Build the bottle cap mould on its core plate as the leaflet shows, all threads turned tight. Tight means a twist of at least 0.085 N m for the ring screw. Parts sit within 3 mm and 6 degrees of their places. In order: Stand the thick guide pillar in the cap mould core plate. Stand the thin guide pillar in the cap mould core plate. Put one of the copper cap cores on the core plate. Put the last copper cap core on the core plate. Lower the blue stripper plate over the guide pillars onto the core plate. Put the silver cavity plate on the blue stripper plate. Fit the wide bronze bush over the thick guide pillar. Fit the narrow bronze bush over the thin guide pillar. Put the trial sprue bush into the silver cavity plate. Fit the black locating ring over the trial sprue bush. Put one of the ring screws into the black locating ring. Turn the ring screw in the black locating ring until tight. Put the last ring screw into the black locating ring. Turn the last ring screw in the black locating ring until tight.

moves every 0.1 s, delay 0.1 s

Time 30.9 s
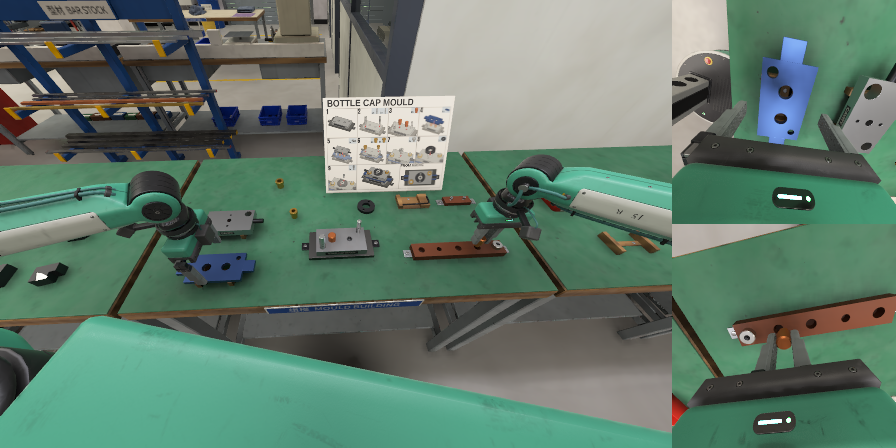C550 R596623341500600501400501495021e654550269 L422623324500600500495500600107e344557273

R453485502e483491530
R448488502e479493534
R447488502e476491535
R447489502500500501500
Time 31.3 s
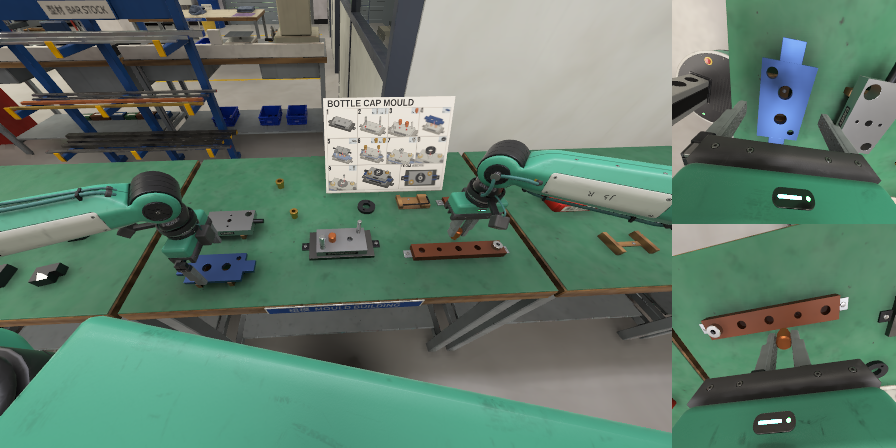C550 R578618342501600501400501495021e648547279 L422623324500600500495500600107e345557273

R448488502
R448489502
R448489502
R448489502e464492532
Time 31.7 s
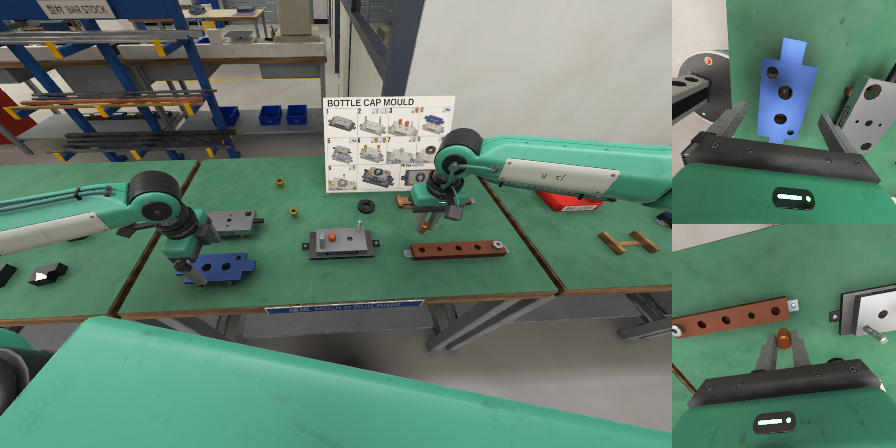C550 R552612343500600500400501495021e632543297 L422623324500600500495500600107e345557273

R449489503e462490530
R448489502
R448491502
R449497502500500501500
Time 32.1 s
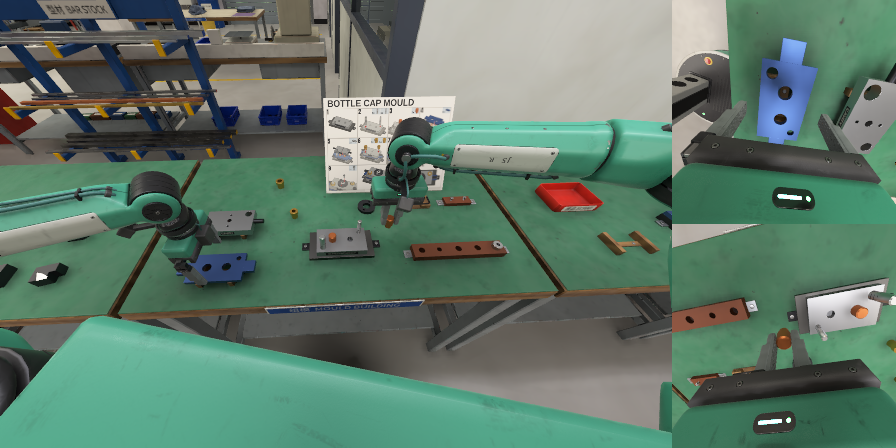C550 R532609344501600500400501495021e619540307 L422623324500600500495500600107e345557273

R451506502
R461519501
R473529500e472516514
R487529500e485516508
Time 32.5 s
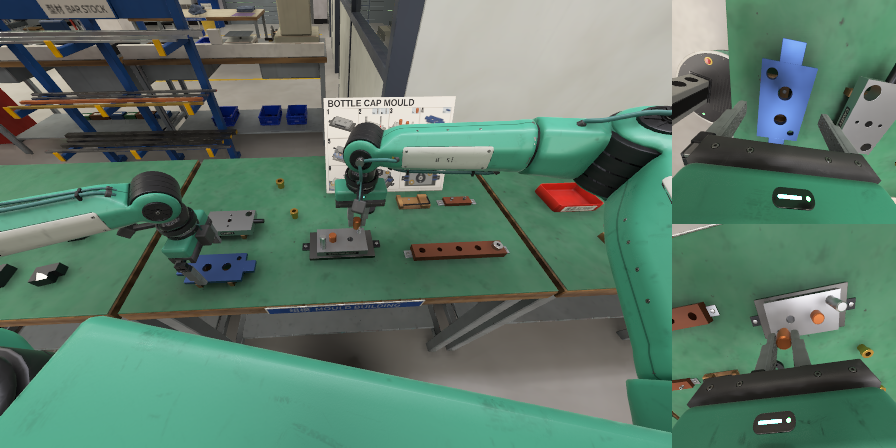C550 R513614345500600500400500495021e603543316 L423623324500600500495500600107e345557273

R496521499e493512504
R501510499e499506501
hold
hold
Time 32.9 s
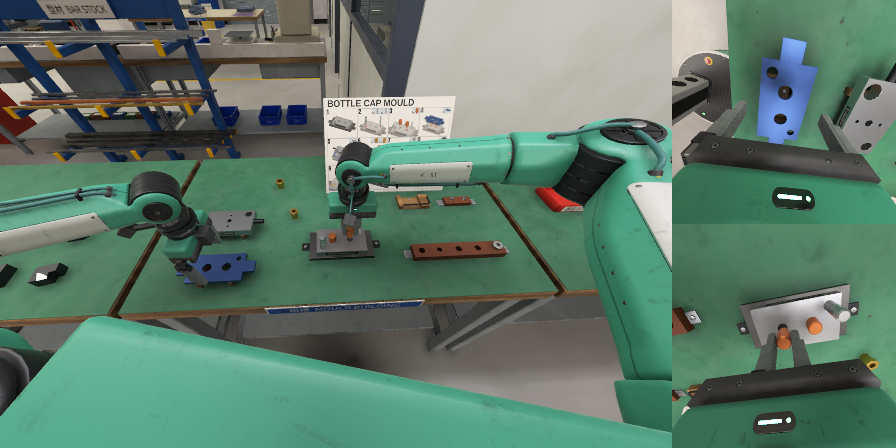C550 R511622345500600500400500495021e598548318 L423623324500600500495500600107e345557273

hold
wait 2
R502499499
hold
hold
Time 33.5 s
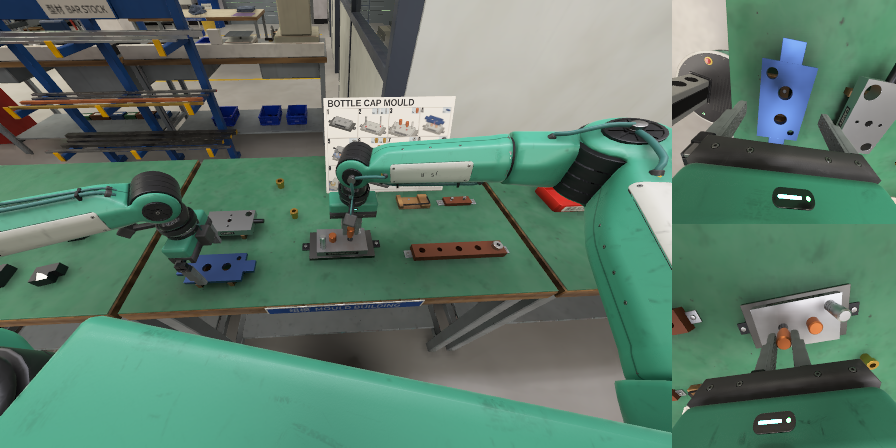C550 R511622345500600500400500495021e598547318 L423623324500600500495500600107e345557273

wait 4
R501504498499499500500
R501508497
R501509497
R501508498
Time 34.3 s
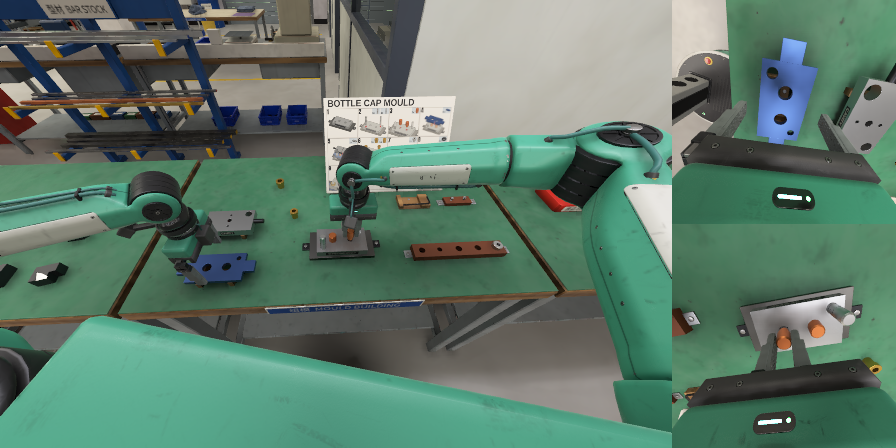C550 R511624345500600499400500494021e598549318 L423623324500600500495500600107e345557273

R501509499
R501511498
hold
R501501498
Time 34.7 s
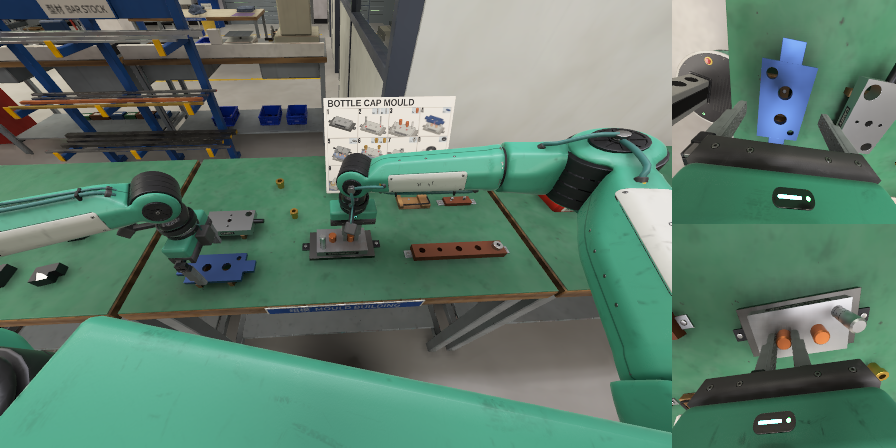C550 R511628345500600500400500494021e598551319 L423623324500600500495500600107e345557273

hold
hold
R500501498500500500513
hold
hold
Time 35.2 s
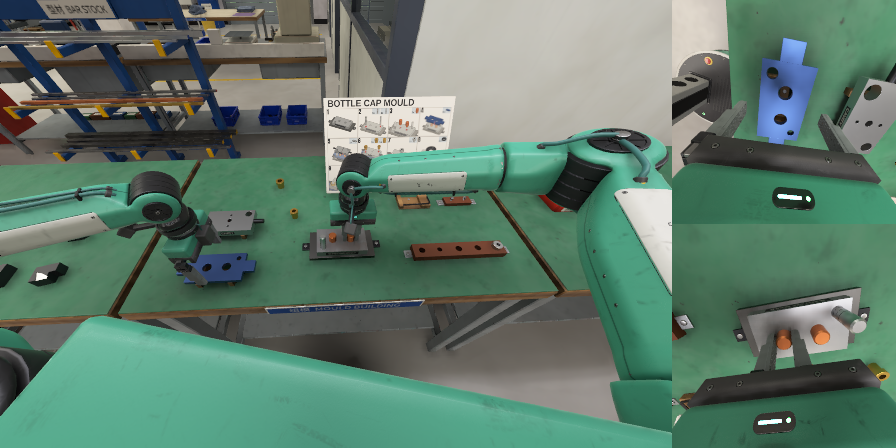C550 R511629345500600500400500494032e598551319 L423623324500600500495500600107e345557273

hold
R501499499
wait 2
L502505498
L503512498500499501500
L503515498
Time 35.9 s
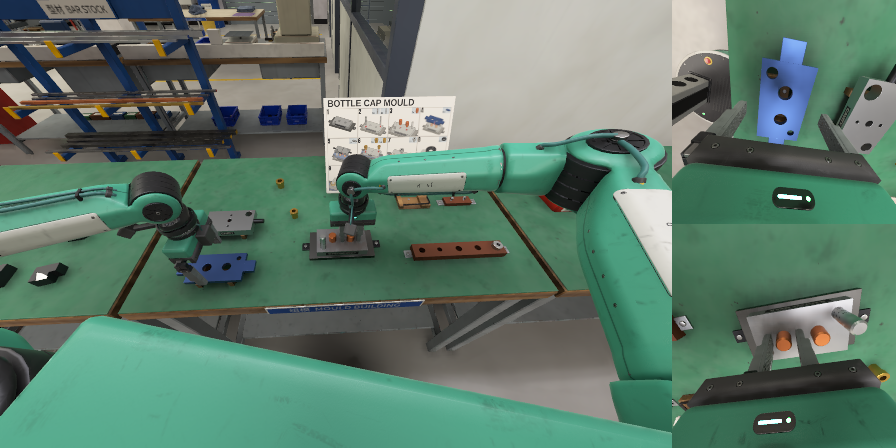C550 R511629345500600499400500494034e598551319 L423624324500600500495500600107e345557274

L503515499
L502512498
L501509498
L500504499500500500500
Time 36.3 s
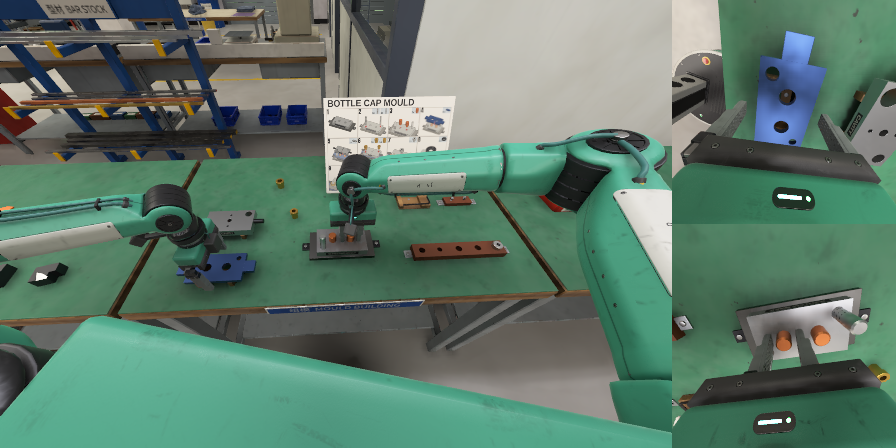C550 R511629345500600499400500494034e598551319 L424631323499600500494500600107e346558276

L501501499
hold
L501499499500500500460
L501499499500500500460
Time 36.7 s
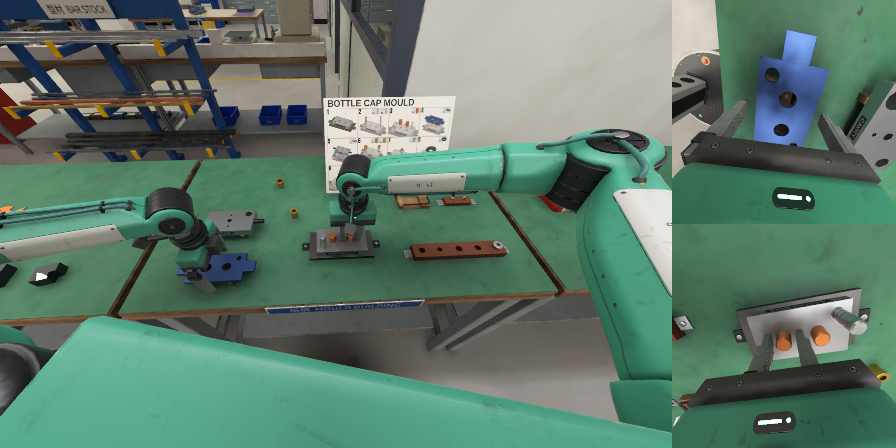C550 R511629345500600499400500494034e598551319 L424632323499600500494500600107e346558276

L500499499500500500460
L500499499500500500460
L501499499500500500490
L501499499500500500490
L501499499500500500490
hold
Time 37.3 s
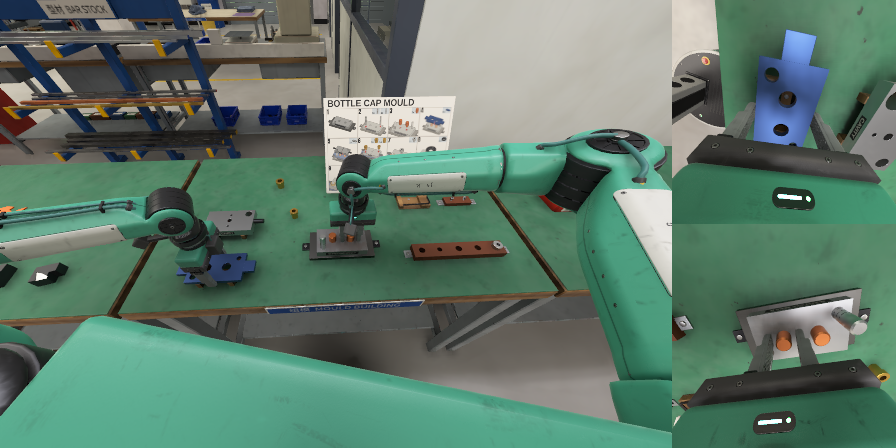C550 R511629345500600499400500494034e598551319 L424632323499600500494500600080e346558276

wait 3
R501489499 L501489499
R503480499 L502478500
R512473498 L510467503
R525473498500500500503e509492495 L521460507e509490524
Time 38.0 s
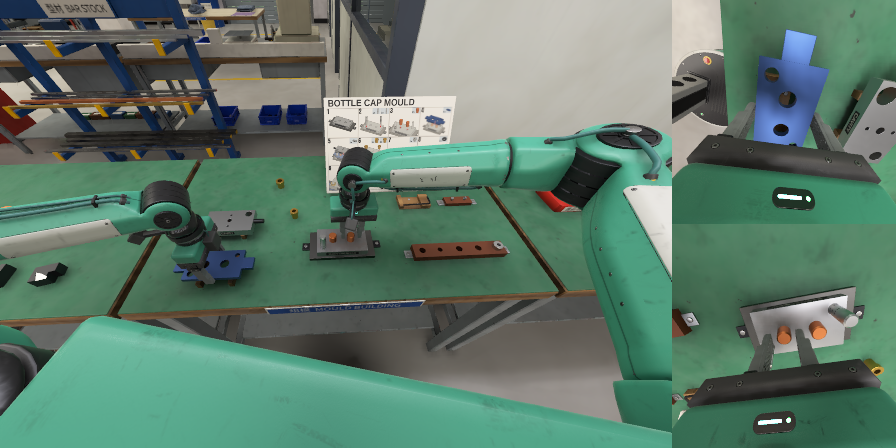C550 R512624344500600499400500494034e599549318 L424627323499600499494500600080e346558276

R541483497e533489484 L534466514e517486543
R553494497 L543478519e525487554
R557500497 L547486520e530489556
R556502497 L547488520e535490554
